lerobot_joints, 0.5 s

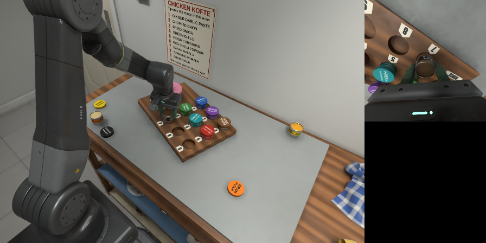R joints -17 39 94 1 37 -4, 555 89 76, 16 6 -98, -34 94 0, 49. Torso joints 493. Base. Camera 81 -370 701, 55 44 -71, 63 -78 0
{"j1.pos": -17.3, "j2.pos": 38.8, "j3.pos": 94.1, "j4.pos": 1.2, "j5.pos": 37.0, "j6.pos": -3.6, "grip.pos": 44, "t1.pos": 492.7, "forward.pos": 0.0, "left.pos": 0.0, "turn_left.pos": 0.0}

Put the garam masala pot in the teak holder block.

{"j1.pos": -17.3, "j2.pos": 40.7, "j3.pos": 94.7, "j4.pos": 1.2, "j5.pos": 34.6, "j6.pos": -3.6, "grip.pos": 57, "t1.pos": 492.7, "forward.pos": 0.0, "left.pos": -0.2, "turn_left.pos": 0.0}
